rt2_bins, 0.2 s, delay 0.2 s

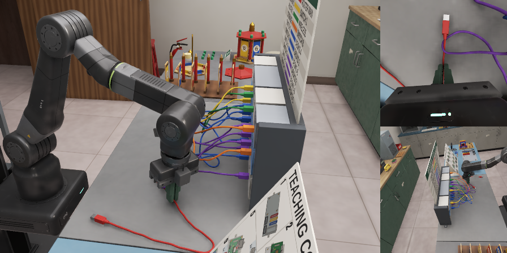R 558 -191 19, -10 10 -99, 73 69 0, 3. Base. Camera 699 -854 591, -13 87 -48, 99 14 0

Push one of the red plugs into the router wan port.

0 137 107 138 123 124 122 241 128 128 128
